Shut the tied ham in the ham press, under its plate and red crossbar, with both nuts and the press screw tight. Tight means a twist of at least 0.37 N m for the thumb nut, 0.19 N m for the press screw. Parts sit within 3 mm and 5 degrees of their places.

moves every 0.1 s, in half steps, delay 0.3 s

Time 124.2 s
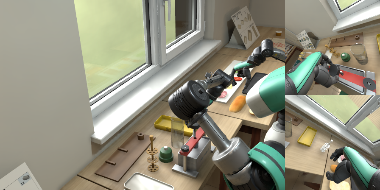C527 R609661590501600500431501572044t515518624i523576625m506577625r490540566l478539560e700652562 L546673529500600500598500519023t516479624i514427625m506455563r490457556l478458551e531609460

L502508499t499479494i504522494
L499508498
L499508498
L500506500
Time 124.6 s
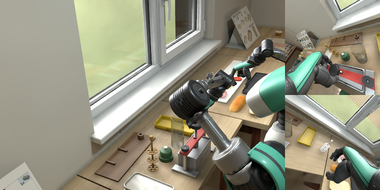C527 R609661590500600500431501572044t515518624i523576625m506577625r490540566l478539560e700652562 L547674529500600500598500519023t516479624i514427625m506455563r490457556l478458551e532609461

L500504500500518500500
L502502499500550500500
L503502498502574499500e465502449
L502502499502584499500
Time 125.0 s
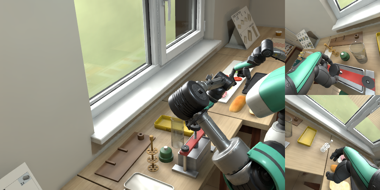C527 R609661590501600500431501572044t515518624i523576625m506577625r490540566l478539560e700652562 L547676529500600500598500519023t515478624i516427625m506455563r490457556l478458551e531610461

L500498500500486500500
hold
hold
hold
